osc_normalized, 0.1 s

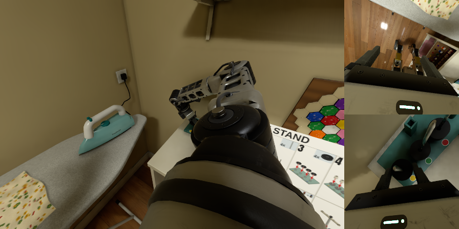R 203 -677 68, -39 -39 -84, -71 71 0, 56. L 339 148 309, 0 0 -100, 0 -100 0, 110. Base. Head -66 35. Camera 76 -80 537, 33 -74 -58, -91 -41 0

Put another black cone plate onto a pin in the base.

[0.000, 0.000, -0.028, 0.000, 0.000, 0.000, 0.15, 0.000, 0.000, 0.000, 0.000, 0.000, 0.000, -1.00, 0.000, 0.000, 0.000, 0.000, 0.000]
